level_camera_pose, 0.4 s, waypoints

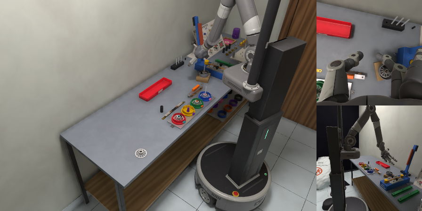R 263 962 1742, -42 84 34, 55 -6 83, 34, tips 0 -29 176, 30 125 157, 0 27 178, -30 125 157. Base. Camera 1949, 0 62 78, 100 0 0
R566740686458584534555494583034t500500500i500500500m500500500r500500500 B500500500

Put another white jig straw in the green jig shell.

R561741697474580554586494550033
